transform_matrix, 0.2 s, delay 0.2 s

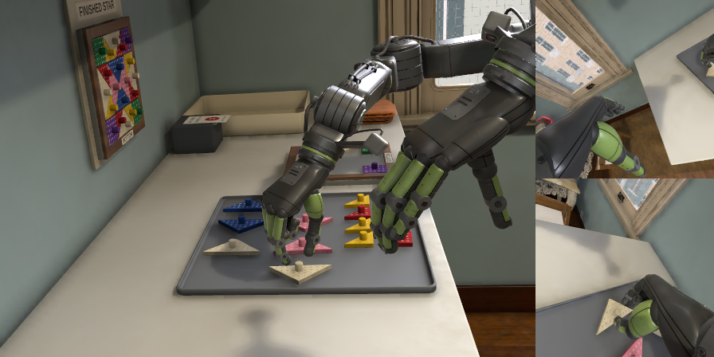R 599 2 801, 0 0 -100, 89 45 0, 13, tips 15 27 124, 15 67 125, 6 43 74, -10 41 66, -21 39 60. L 498 317 971, 0 0 -100, -100 0 0, 96, tips 15 12 123, 21 -106 124, 4 -106 125, -13 -107 122, -28 -104 102. Base. Camera 709 846 1223, -8 -94 -33, -99 11 -8
right matrix: -0.449 0.893 -0.003 0.599 0.893 0.449 -0.003 0.002 -0.002 -0.004 -1.000 0.801; gripper: 0.013; thumb: 0.015 0.027 0.124; index: 0.015 0.067 0.125; middle: 0.006 0.043 0.074; ring: -0.010 0.041 0.066; little: -0.021 0.039 0.060
left matrix: 0.000 -1.000 -0.002 0.498 -1.000 0.000 -0.002 0.317 0.002 0.002 -1.000 0.971; gripper: 0.096; thumb: 0.015 0.012 0.123; index: 0.021 -0.106 0.124; middle: 0.004 -0.106 0.125; ring: -0.013 -0.107 0.122; little: -0.028 -0.104 0.102
base: 0.000 0.000 0.000

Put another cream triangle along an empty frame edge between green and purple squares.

right matrix: -0.449 0.894 -0.003 0.599 0.894 0.449 -0.004 0.001 -0.002 -0.005 -1.000 0.796; gripper: 0.009; thumb: 0.015 0.031 0.124; index: 0.015 0.063 0.125; middle: 0.006 0.043 0.073; ring: -0.010 0.040 0.066
left matrix: 0.000 -1.000 -0.001 0.498 -1.000 0.000 -0.001 0.317 0.001 0.001 -1.000 0.971
